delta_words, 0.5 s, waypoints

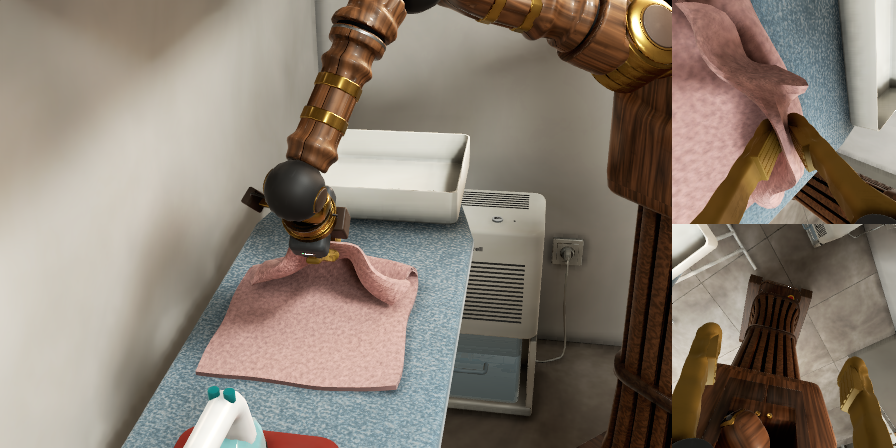R 388 372 1551, 0 100 0, 84 0 54, 100. L -39 621 1081, 14 74 66, 16 -67 73, 5. Camera 1566, -2 48 88, 100 4 0

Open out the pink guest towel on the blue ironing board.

R right 0 tipaway 0 L left 18 up 11 near 73 tipnear 2 close 5
